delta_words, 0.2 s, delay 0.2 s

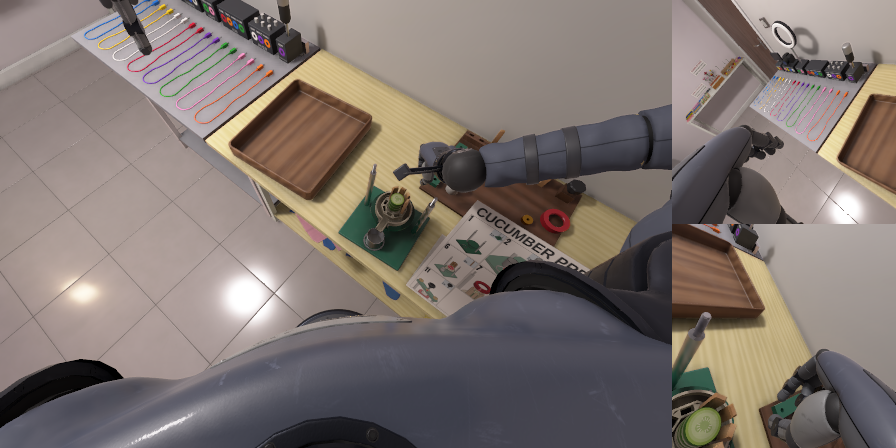R 217 585 393, 7 100 7, -2 -7 100, 7, tips 15 31 124, 15 63 125, 6 43 74, -10 40 66, -21 39 59. L -272 229 404, 0 100 1, 46 0 -89, 96, tips 15 12 123, 21 -106 124, 4 -106 125, -13 -107 122, -28 -104 102. Base. Head -12 66. Camera 754, 0 91 41, 100 0 0

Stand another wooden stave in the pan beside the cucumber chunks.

R right 100 down 12 away 26 tipnear 1 cw 10 tipright 4 open 1t500500500i500500500m500501501r500500500l500500500 L right 0 B500500500
